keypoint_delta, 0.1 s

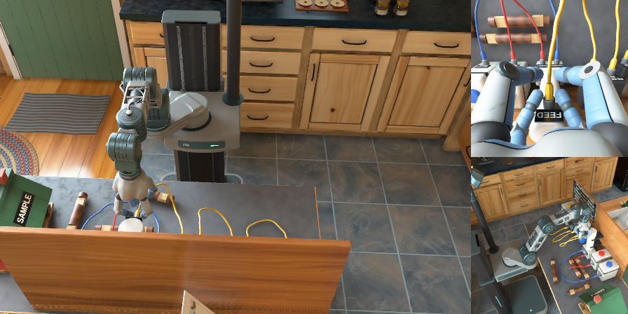R -272 1124 845, -1 100 1, 67 1 -74, 34, tips 0 -26 157, 26 0 157, 0 27 158, -28 0 158. Base. Camera 1401, 1 73 68, 100 -1 0

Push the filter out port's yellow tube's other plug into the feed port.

R500498501497501503503501496t500498500i502500500m500501499r499500499 B500500500
